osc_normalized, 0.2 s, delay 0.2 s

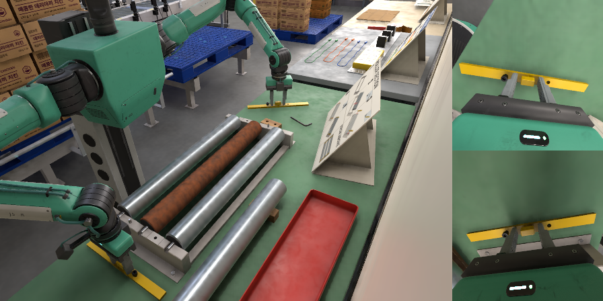R 403 -505 861, 0 0 -100, -98 18 0, 44. L 532 435 860, 0 0 -100, 91 41 0, 44. Base. Camera 856 -779 1517, -36 72 -59, 91 41 -6

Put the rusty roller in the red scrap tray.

[0.002, 0.029, 0.187, 0.000, 0.000, 0.000, 0.21, 0.001, -0.002, 0.129, 0.000, 0.000, 0.000, 0.21, 0.000, 0.000, 0.000]
